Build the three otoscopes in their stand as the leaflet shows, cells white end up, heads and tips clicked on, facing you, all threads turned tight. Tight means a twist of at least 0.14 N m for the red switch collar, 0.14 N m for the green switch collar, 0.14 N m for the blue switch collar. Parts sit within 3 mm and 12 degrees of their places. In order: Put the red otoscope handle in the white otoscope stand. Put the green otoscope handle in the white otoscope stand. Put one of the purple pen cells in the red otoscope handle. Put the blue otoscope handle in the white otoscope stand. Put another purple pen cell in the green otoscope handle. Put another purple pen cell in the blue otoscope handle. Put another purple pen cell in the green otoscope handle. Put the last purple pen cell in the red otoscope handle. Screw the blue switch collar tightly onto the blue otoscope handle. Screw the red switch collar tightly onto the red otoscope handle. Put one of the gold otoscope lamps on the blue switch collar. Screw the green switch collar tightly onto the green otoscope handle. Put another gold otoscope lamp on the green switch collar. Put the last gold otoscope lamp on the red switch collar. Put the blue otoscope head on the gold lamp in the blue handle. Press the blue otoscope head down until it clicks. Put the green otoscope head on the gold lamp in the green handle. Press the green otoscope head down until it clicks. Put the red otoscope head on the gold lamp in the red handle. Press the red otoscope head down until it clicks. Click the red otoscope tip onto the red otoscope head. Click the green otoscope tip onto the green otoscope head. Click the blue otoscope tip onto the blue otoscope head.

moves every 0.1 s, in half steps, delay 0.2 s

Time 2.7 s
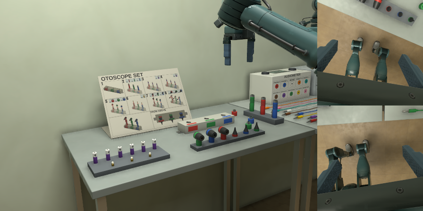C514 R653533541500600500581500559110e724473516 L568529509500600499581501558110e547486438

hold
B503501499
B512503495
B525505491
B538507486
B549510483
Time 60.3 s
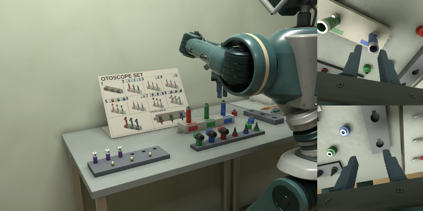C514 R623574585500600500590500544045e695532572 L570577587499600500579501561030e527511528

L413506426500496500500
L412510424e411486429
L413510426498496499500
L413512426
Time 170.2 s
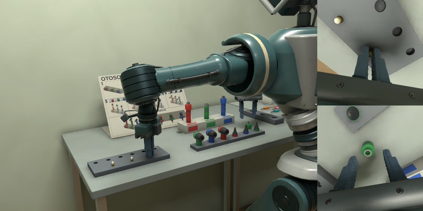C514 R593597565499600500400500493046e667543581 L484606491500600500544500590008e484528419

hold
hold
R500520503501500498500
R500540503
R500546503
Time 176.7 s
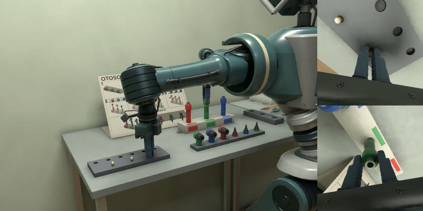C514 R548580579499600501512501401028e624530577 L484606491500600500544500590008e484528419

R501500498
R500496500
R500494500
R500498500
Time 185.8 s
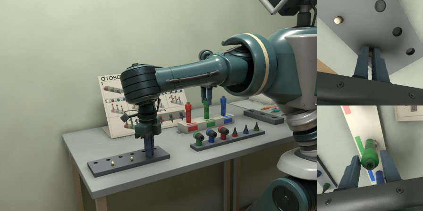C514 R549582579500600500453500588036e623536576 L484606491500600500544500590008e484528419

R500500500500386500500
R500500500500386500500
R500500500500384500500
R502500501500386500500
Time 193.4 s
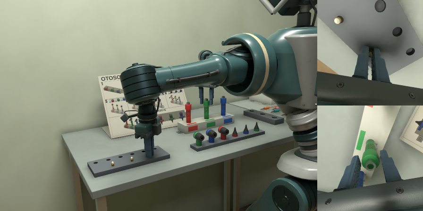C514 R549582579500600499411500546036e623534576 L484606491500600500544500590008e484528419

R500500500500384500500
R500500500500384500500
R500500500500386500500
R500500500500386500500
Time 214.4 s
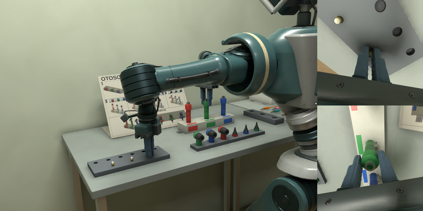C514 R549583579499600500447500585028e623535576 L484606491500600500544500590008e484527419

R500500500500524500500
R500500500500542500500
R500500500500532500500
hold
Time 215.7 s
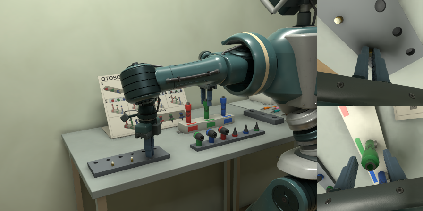C514 R549583579499600500467500594046e623536576 L484606491500600500544500590008e484527419

R502496501500390500500
R500496500500390500500
R500496500500388500500
R500496500501388498500
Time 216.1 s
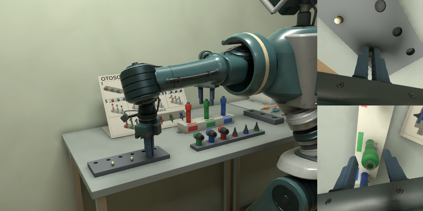C514 R549582579499600500419500558046e623534576 L484606491500600500544500590008e484527419

R502496501501388498500
R500496500500390500500
R500496500500390500500
R500496500500388500500
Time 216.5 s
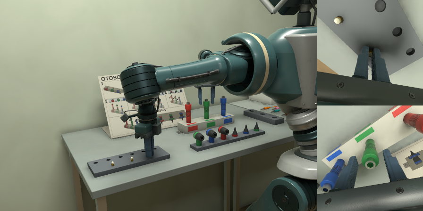C514 R549581579500600500402500481046e623532577 L484606491500600500544500590008e484527419

R500496500500388500500
R500496500498388499500
R500496500498388499500
R500496500500388500500 L500496500
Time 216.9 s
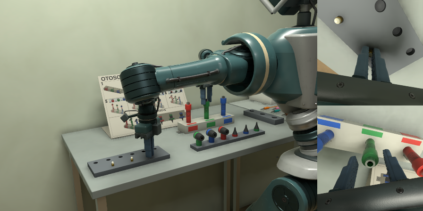C514 R549581579500600500446500416046e624530577 L484606491500600500544500590008e484527419

R500496500500390500500 L503474502
R500496500500388500500e500504500 L509452512
R500496500500388500500 L533448537
R501492498500396500500 L555454563
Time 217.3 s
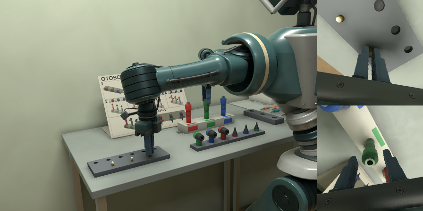C514 R549580579500600500524500403046e624528577 L484602491500600500544500590008e484527419

R502472501500434500500 L570464580
R507454500500472500494 L574470585
R528456499500482500500 L574474585
R554470495500472500500 L574474585
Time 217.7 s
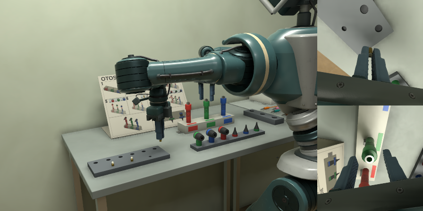C514 R549576579500600500574500433045e624528577 L496593505500600500544500590008e479524430

R576488492498464499500 L574474585
R589496491498462499500 L575474583
R592502491498462499500 L573476582
R589502491498460499500 L572474584e524472615
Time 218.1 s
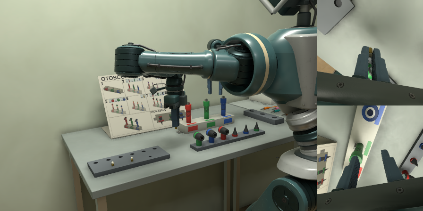C514 R559570578499600500585501447040e633525581 L510589520500600500544500590008e475517455

R587502490498460499500 L574474585
R584502491501460498500 L574474585
R584504491501462498500 L574474585
R584504491498462499500 L572474584
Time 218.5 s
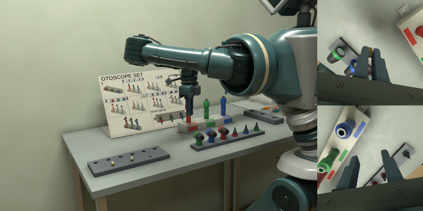C514 R580571575499600500597501477040e652526584 L528583540500600499544500590008e480511480

R586502492498462499500 L572474584
R586502492498460499500 L574474585e567484585
R584502491498460499500 L573474582
R586504492498462499500 L572474584
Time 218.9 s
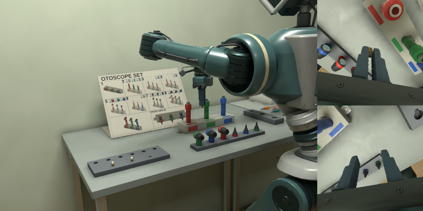C514 R598571573500600501600500506040e669527583 L543577557500600499544501590008e491509500

R589506491501462498500 L572476584
R586508492501464498500 L572474584
R562512494498472499500 L573476582
R534514495498482499500 L568480576
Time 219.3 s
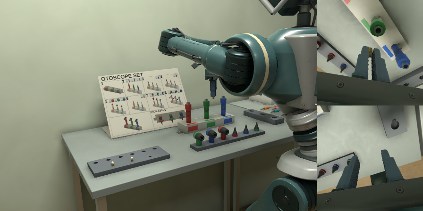C514 R616572571500600501594500533040e688527577 L559572575500600499544501590008e507507516

R513510500498490499500 L548502556
L525520534
L508520516
R498500499
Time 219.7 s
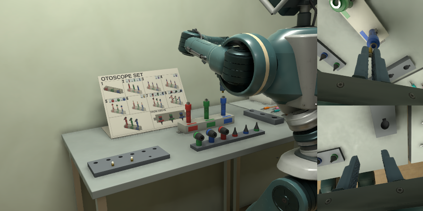C514 R623574571500600500589500545040e697528571 L572570588500600499544501590008e526509527

hold
hold
hold
L500502497
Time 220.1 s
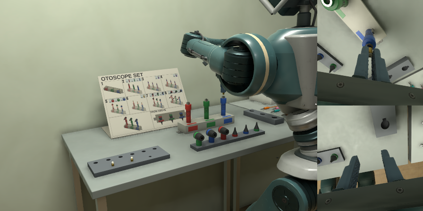C514 R623574571500600500590500544040e697528571 L572572590500600500544500590008e529511528

L499504494502500501500
L500508497
L500510500
L500512500
L500512500
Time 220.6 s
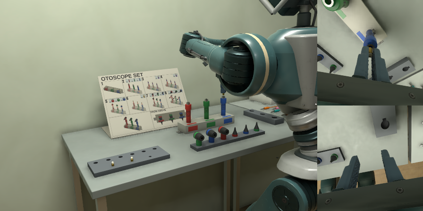C514 R623574571500600500590500544040e697528571 L572573589500600501544499590008e528511528

L500512500
L500514500
hold
hold
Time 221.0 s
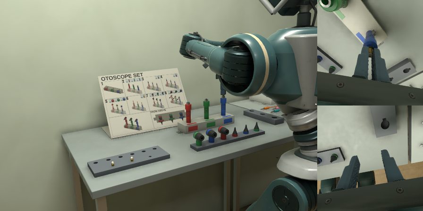C514 R623574571500600500590500544040e697528571 L572575589500600501544499590008e528512528

hold
L500500500500500500518
hold
hold
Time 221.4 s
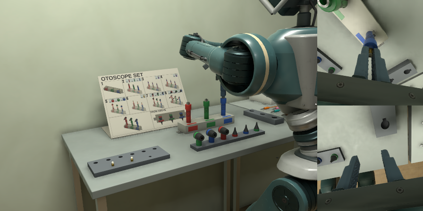C514 R623574571500600500590500544040e697528571 L572576589500600501544499590008e527513528

hold
hold
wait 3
L500476500
L496454495
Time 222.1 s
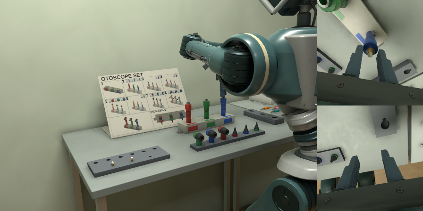C514 R623574571500600500590500544040e697528571 L572576589500600501544499590026e527513528

L475454474
L451474449
L431496431e409476448
L426510425
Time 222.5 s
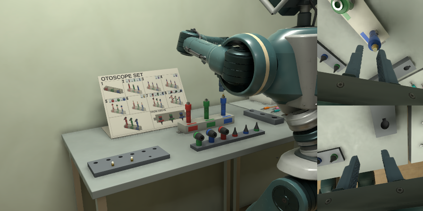C514 R623574571500600500590500544040e697528571 L569569585499600501544499590026e525509526

L426520422
L426522422
L426522422
L426522422
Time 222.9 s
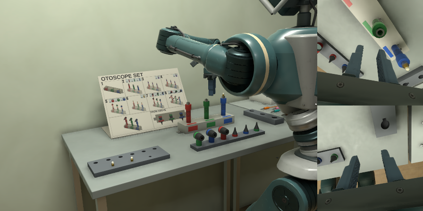C514 R623574571500600500590500544040e697528571 L553571570500600501544499590026e506506515

L427522423
L427522423e442508417
L426522425e447508411
L425522424e454514408
